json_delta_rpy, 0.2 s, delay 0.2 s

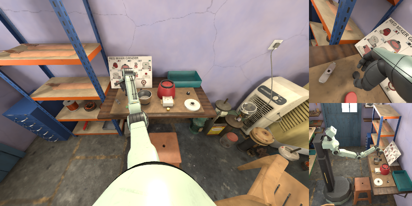R 827 258 76, 0 1 -100, 84 54 0, 38, tips 20 27 149, 31 85 150, 8 85 150, -14 49 79. Base. Head 0 46. Camera 111 0 665, 69 0 -72, 0 -100 0

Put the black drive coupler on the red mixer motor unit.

{"arm": {"position": {"x": 1.6, "y": 0.2, "z": -0.6}, "grip": 0.36}}
